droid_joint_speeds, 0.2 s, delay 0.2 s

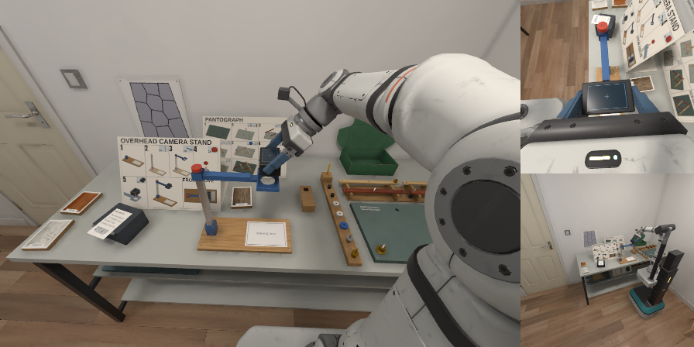R joints 0 -3 106 41 80 -99, 444 146 344, 0 65 -76, 100 1 1, 85. Torso joints 367. Base. Head 2 38. Camera 10 153 632, 79 3 -62, 4 -100 0

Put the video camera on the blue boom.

[0.04, 0.01, 0.19, 0.15, -0.09, -0.19, 0.32, 0.000, 0.000, 0.000, 0.00, 0.00, 0.00]
